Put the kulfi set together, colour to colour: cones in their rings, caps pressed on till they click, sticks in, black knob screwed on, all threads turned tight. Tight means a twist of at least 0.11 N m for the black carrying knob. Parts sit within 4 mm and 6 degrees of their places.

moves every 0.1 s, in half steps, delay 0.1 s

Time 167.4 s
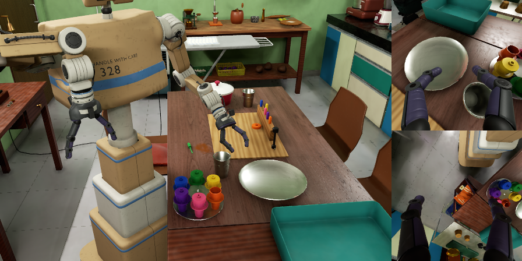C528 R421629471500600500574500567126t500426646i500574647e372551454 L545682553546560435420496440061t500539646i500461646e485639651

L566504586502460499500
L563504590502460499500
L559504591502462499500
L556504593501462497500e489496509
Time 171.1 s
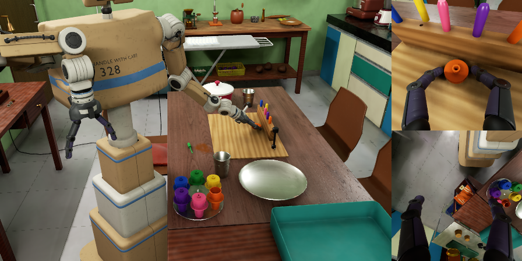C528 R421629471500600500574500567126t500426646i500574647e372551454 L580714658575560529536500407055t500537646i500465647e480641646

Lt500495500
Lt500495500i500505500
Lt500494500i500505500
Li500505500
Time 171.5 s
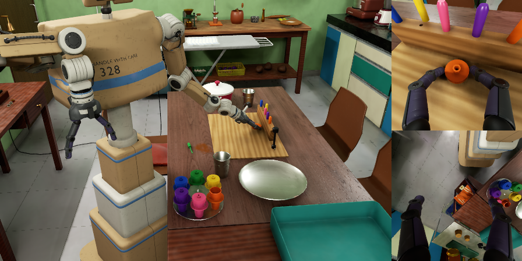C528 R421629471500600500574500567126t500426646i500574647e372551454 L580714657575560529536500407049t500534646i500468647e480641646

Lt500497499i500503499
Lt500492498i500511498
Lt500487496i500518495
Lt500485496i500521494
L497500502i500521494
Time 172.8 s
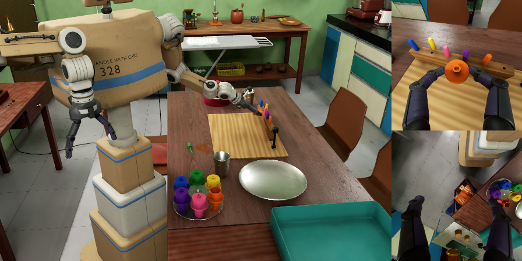C528 R421629471500600500574500567126t500426646i500574647e372551454 L579690653575561525532500405044t500531646i500470646e473636657

L492484393501534497500e501502497
L490494392501534497500e503506491
L486500390500534500500e505508490
L483500389500534500500e508508487
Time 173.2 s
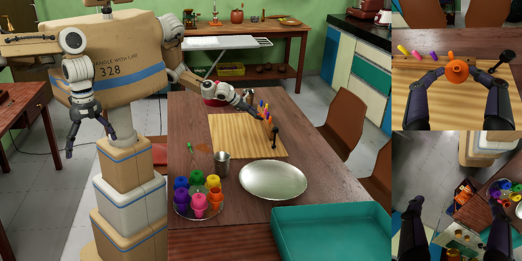C528 R421629471500600500574500567126t500426646i500574647e372551454 L577687631579560508509501400044t500531646i500470646e472636657

L481498391500534500500e510508486
L480498392498532501500e512508485
L477498391498532501500
L475498395500532500500
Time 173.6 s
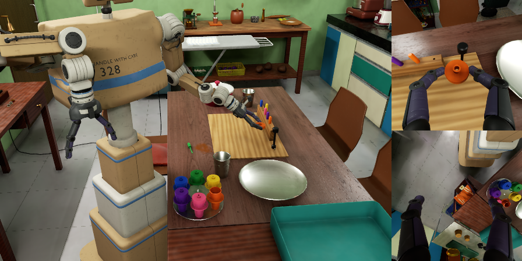C528 R421629471500600500574500567126t500426646i500574647e372551454 L574688608579561490486501401044t500531646i500470646e474638654

L471498393500534500500
L469498394497534499500
L465498394497532499500e517510479
L462498398500532500500
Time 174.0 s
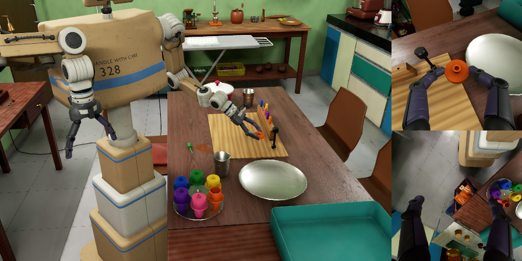C528 R421629471500600500574500567126t500426646i500574647e372551454 L568688585574560471463501407044t500531646i500470646e476640649

L461498399500532500500
L460498397500532500500
L455498398500532500500
L452498397500532500500
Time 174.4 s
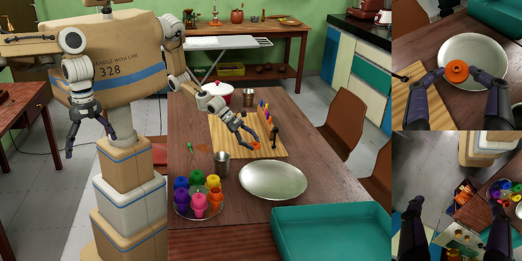C528 R421629471500600500574500567126t500426646i500574647e372551454 L560688563566560456444502417044t500531646i500470646e479643643

L450498401498532501500e522510464
L449498404499532503500e525508465
L448500405501532502500e523508459
L442498404500532500500e517506453
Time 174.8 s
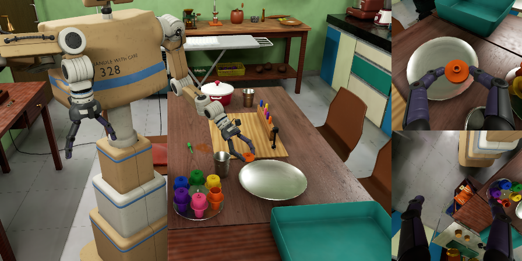C528 R421629471500600500574500567126t500426646i500574647e372551454 L549688542555561443427501432044t500531646i500470646e483645635

L440498408498532501500
L438498409498532501500
L437498410500534500500
L435498411500534500500
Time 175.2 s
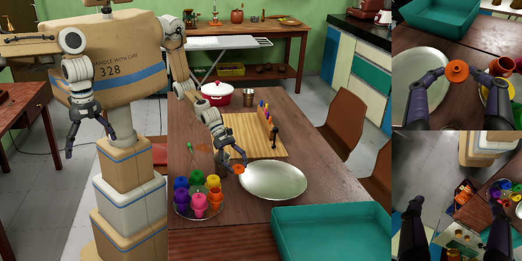C528 R421629471500600500574500567126t500426646i500574647e372550454 L537689522540561432413501450044t500531646i500470646e485646625

L437498417501532502500
L437498422499534503500e522496445
L444498432498532501500e525494450
L452500445500528500500
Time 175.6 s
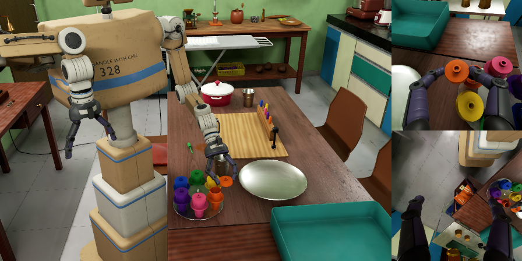C528 R421629471500600500574500567126t500426646i500574647e372550454 L524689504523561425404501471044t500531646i500470646e488646614

L461502459
L473502470500506500500
L483500485498502501500
L495498496
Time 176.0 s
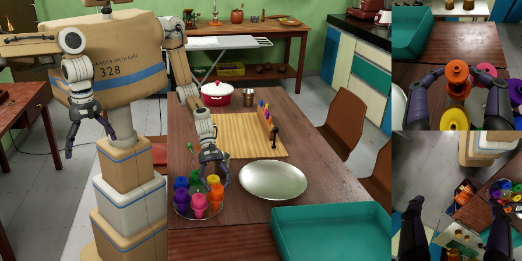C528 R421629471500600500574500567126t500426646i500574647e372551454 L516690495516562423402502481044t500531646i500470646e490645606

L499498503
hold
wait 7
L501498516
L499498527
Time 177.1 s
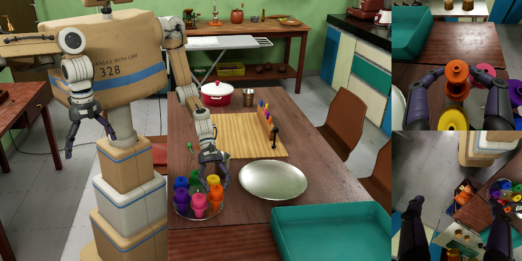C528 R421629471500600500574500567126t500426646i500574647e372551454 L516690495515561423402501481044t500531646i500470646e489645606

L499504534
L498508530
L497512521
L499512510
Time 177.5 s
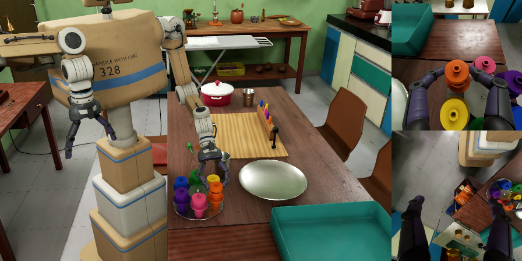C528 R420629471500600500574500567126t500426646i500574647e372551454 L516691501516561423402501481044t500531646i500470646e489646611

L501514504
R499498503 L499514503
L499514503
L499512503
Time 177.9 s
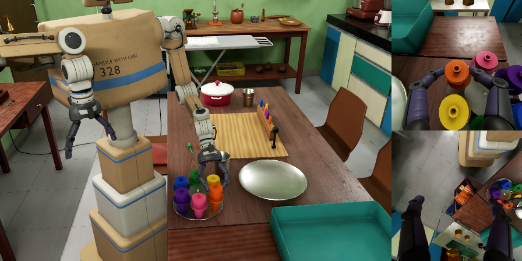C528 R421629471500600500574500567126t500426646i500574647e372551454 L516695502515561423402501481044t500531646i500470646e488646611

hold
hold
hold
Lt500493499i500511498
Lt500500499i500501500
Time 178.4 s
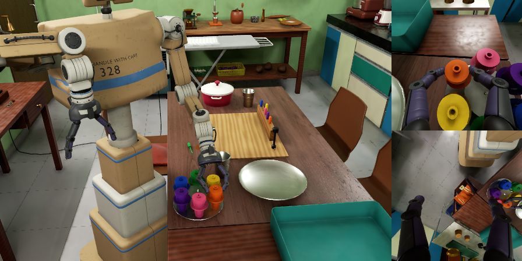C528 R420629471500600500574500567126t500426646i500574647e372551454 L516696502515561422402501481044t500531646i500470646e488646611

Lt500502500i500498500
Lt500504500i500496500
hold
hold
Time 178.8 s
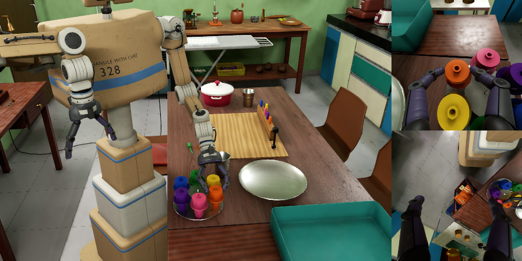C528 R421629471500600500574500567126t500426646i500574647e372551454 L516696502515561423402501481050t500534646i500467646e488646611

Li500498500
hold
L498490501
L498478501
L510470505
L532470508
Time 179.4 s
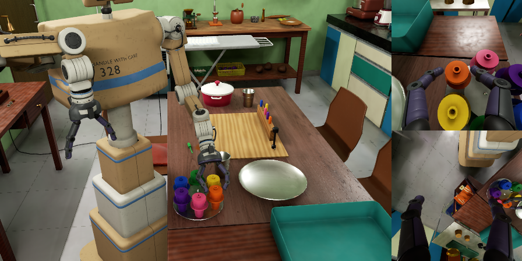C528 R421629471500600500574500567126t500426646i500574647e372551454 L516695502515561423402501481054t500536646i500465646e488646611

L543476510
L540486510
L526500507
L512512504
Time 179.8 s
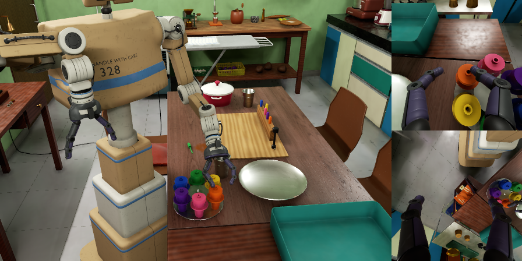C528 R421629471500600500574500567126t500426646i500574647e372551454 L523690503516561423402501481054t500536646i500465646e492645612

L503520505
L499522506
L498528508
L498534508t500499501
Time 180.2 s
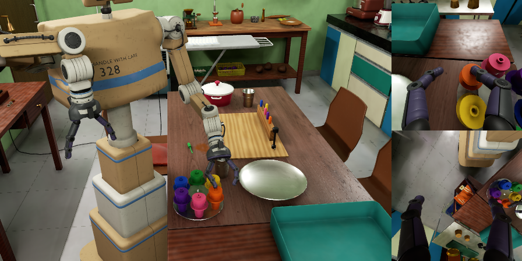C528 R420629471500600500574500567126t500426646i500574647e372551454 L524692503515560421402500481054t500536645i500465646e493645612

L499538510
L499540510
L499540510t500500502
hold
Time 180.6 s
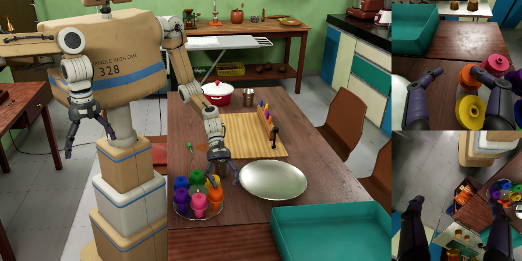C528 R420629471500600500574500567126t500426646i500574647e372551454 L524692503514558420402498481054t500536645i500465646e493645611

hold
L498524508t500500502e503500501
L500506512t500495501i500506500
L507476522t500488500i500512500
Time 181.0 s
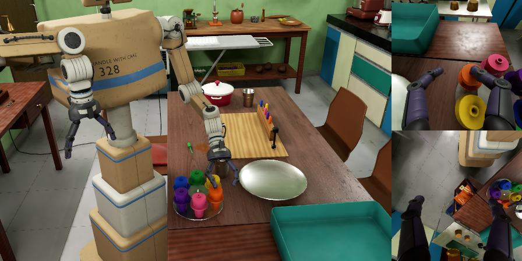C528 R420629471500600500574500567126t500426646i500574647e372551454 L524692503513558420402497481054t500536646i500465646e494645612

L517450537507496493500i500512500
L528444551504484495500t500495500i500503500
L534466564502472499500t500491498i500513497
L543484577500464500500t500496500i500503500
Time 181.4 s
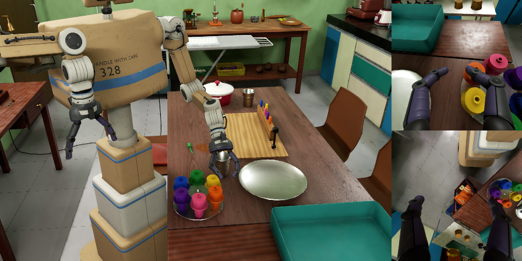C528 R421629471500600500574500567126t500426646i500574647e372551454 L528685509518562424403500477033t500525646i500476646e494645618

L548492585500462500500t500489497i500515496
L554494594501462502500t500501501i500499501e477498556
L554496594501462502500t500502501i500497501e481494551
L555494595501462502500
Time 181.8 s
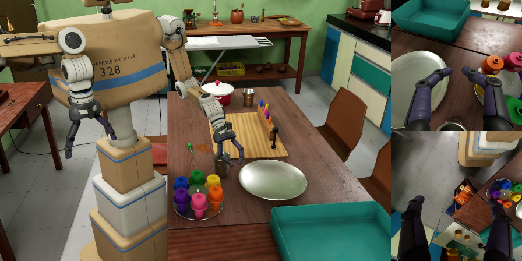C528 R421629471500600500574500567126t500426646i500574647e372551454 L538683527536563431412499453016t500518644i500485644e488645629

L553496597501462502500
L552496598501462502500
L549496597499462503500
L549496597501464502500e485492531
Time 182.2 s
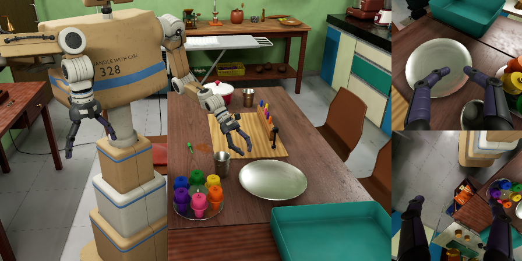C528 R421629471500600500574500567126t500426646i500574647e372551454 L549682547552564443427498431026t500522646i500479646e484644639

L550494599501464502500e488490529
L548494600501462502500e488492525
L547494601501462502500e487492520
L545496602501462502500e489492519
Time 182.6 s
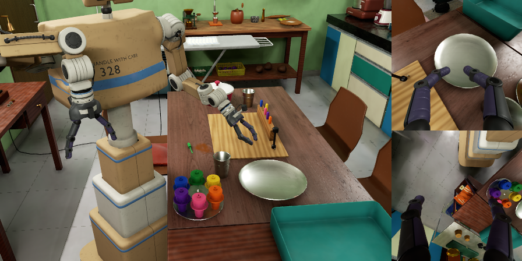C528 R421629471500600500574500567126t500426646i500574647e372551454 L560682567563565458447496415026t500522646i500479646e480642645

L544496600501464502500
L541496600501464502500
L541494600502464503500
L540494603502464503500e502496511
